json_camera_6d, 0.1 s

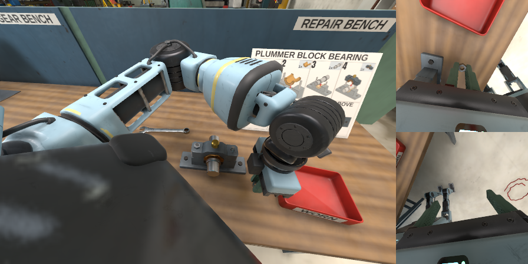R 393 270 -50, 0 69 73, 69 53 -50, 110. L 152 134 341, 0 69 73, -10 72 -68, 16. Base. Head 46 47. Camera 404, 0 -69 -73
{"right": {"position": [0.393, 0.270, -0.050], "rotation": [0.723, -0.504, 0.473, 0.691, 0.525, -0.496], "gripper": 0.110}, "left": {"position": [0.152, 0.134, 0.341], "rotation": [0.995, 0.072, -0.066, -0.098, 0.724, -0.683], "gripper": 0.016}, "base": [0.000, 0.000, 0.000], "head": [0.808, 0.815]}

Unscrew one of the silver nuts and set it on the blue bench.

{"right": {"position": [0.393, 0.270, -0.050], "rotation": [0.723, -0.504, 0.473, 0.691, 0.526, -0.496], "gripper": 0.110}, "left": {"position": [0.156, 0.155, 0.353], "rotation": [0.882, 0.344, -0.322, -0.471, 0.642, -0.605], "gripper": 0.010}, "base": [0.000, 0.000, 0.000], "head": [0.808, 0.815]}
